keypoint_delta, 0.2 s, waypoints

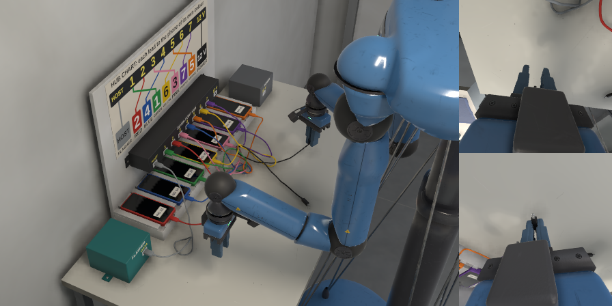R 286 1275 1509, 0 100 0, 63 -1 -77, 10. L -15 1214 1001, 0 100 0, 43 0 90, 27. Base. Camera 2106, 1 66 75, 100 -1 0

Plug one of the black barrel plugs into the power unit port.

R480500609499500482501500522 L500500500 B500500500
